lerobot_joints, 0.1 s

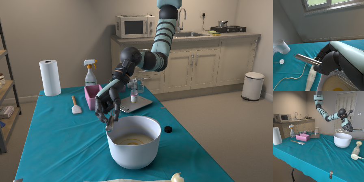R joints -26 52 62 38 -67 46, 734 277 249, 33 59 -74, 71 -67 -22, 14, tips 15 31 124, 22 60 125, 5 60 126, -12 43 55, -28 40 51. Torso joints 324. Base. Camera 1159 764 606, -70 -61 -38, -66 75 -1
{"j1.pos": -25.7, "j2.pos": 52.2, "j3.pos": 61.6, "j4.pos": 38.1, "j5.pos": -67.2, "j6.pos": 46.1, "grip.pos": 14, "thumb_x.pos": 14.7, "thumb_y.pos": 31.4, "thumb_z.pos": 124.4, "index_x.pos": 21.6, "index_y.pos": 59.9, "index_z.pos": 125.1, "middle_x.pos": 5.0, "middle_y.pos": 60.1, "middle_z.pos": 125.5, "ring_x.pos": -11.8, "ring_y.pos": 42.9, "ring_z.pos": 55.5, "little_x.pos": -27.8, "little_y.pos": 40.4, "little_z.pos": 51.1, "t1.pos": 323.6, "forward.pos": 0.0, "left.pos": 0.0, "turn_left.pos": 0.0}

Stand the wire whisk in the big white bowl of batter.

{"j1.pos": -29.8, "j2.pos": 52.5, "j3.pos": 61.6, "j4.pos": 40.6, "j5.pos": -66.4, "j6.pos": 47.4, "grip.pos": 0, "thumb_x.pos": 17.0, "thumb_y.pos": 53.7, "thumb_z.pos": 116.4, "index_x.pos": 20.6, "index_y.pos": 50.8, "index_z.pos": 121.9, "middle_x.pos": 5.0, "middle_y.pos": 46.3, "middle_z.pos": 118.7, "ring_x.pos": -11.6, "ring_y.pos": 42.4, "ring_z.pos": 56.0, "little_x.pos": -27.6, "little_y.pos": 40.5, "little_z.pos": 51.1, "t1.pos": 323.6, "forward.pos": 0.0, "left.pos": 0.2, "turn_left.pos": 0.0}
